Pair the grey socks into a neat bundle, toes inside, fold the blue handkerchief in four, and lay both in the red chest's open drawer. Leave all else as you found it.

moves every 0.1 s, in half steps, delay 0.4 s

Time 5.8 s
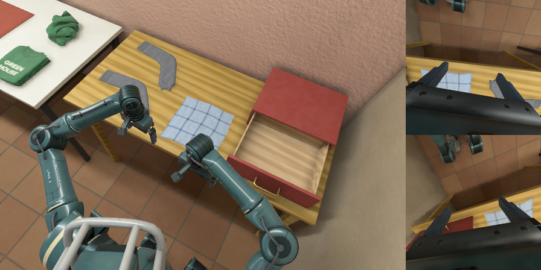C560 R507701328500600500417500556110e554656271 L454706371500600500417500556110e387677347

B535540508
B535541507
B536541507
B535542508
B535541508
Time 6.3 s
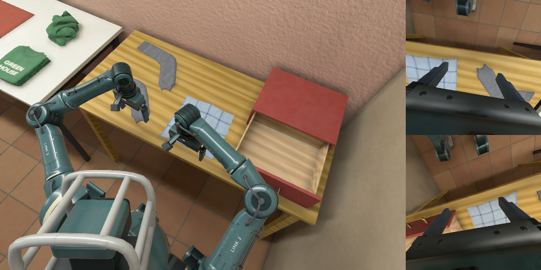C560 R497701353500600500416500554110e546656297 L444706395500600500416500554110e377677369

B535541507
B534540507
B534539507
B532537507
B531536507
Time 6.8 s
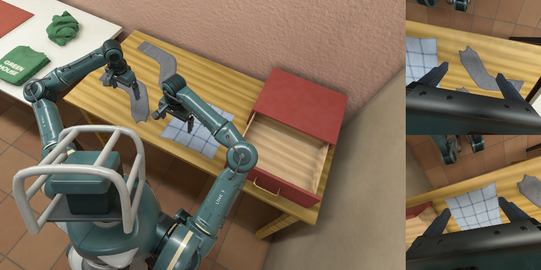C560 R486701382500600500414500552110e537656327 L431706422500600500414500551110e365677394

B529534507
B528532506
B526530505
B524528505
B521525505
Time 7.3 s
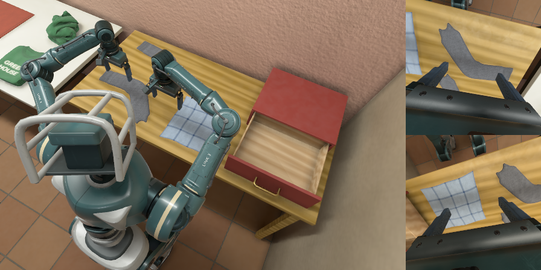C560 R475701408500600500413500550110e527656355 L420706446500600500413500549110e354677417

B519522504
B517519503
B514516503
B511513503
B508509502
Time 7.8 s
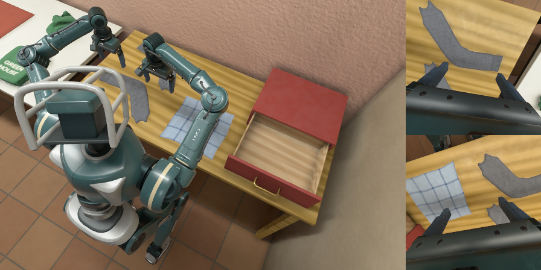C560 R467701426500600500412500548110e519656375 L410706464500600500412500547110e345677434

B505506501
hold
hold
hold
hold
